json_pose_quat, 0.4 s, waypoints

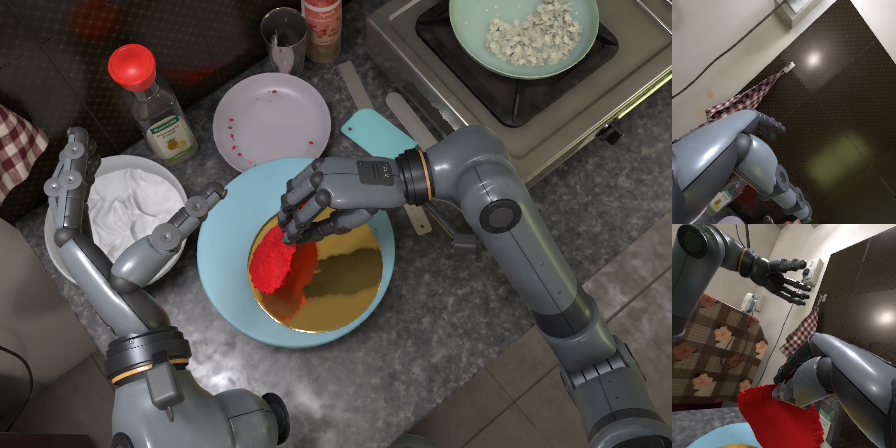R 506 -138 233, 18 73 -66, 52 50 69, 0, tips 17 36 125, 24 52 125, 6 52 126, -13 47 121. L 558 -36 467, 53 -85 -1, -85 -53 -5, 96, tips 17 13 122, 29 -106 124, 6 -107 125, -18 -107 121. Camera 297 -28 977, 24 -20 -95, -62 -79 1
{"right": {"position": [0.506, -0.138, 0.233], "rotation": [0.034, -0.286, -0.865, -0.411], "gripper": 0.000, "thumb": [0.017, 0.036, 0.125], "index": [0.024, 0.052, 0.125], "middle": [0.006, 0.052, 0.126], "ring": [-0.013, 0.047, 0.121]}, "left": {"position": [0.558, -0.036, 0.467], "rotation": [0.324, 0.613, -0.359, 0.624], "gripper": 0.096, "thumb": [0.017, 0.013, 0.122], "index": [0.029, -0.106, 0.124], "middle": [0.006, -0.107, 0.125], "ring": [-0.018, -0.107, 0.121]}}

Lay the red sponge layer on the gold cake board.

{"right": {"position": [0.502, -0.142, 0.211], "thumb": [0.017, 0.045, 0.122], "index": [0.024, 0.048, 0.123], "middle": [0.006, 0.046, 0.124], "ring": [-0.012, 0.048, 0.121]}}
